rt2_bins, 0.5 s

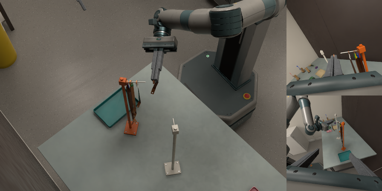R 652 -191 1304, -1 79 -61, 94 -20 -27, 128. L 669 238 1256, 69 71 -17, 66 -71 -26, 2. Camera 1094 870 2474, -25 -43 -87, -82 57 -5

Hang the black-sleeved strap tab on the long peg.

0 128 128 128 128 128 128 0 133 124 128 129 128 128 255
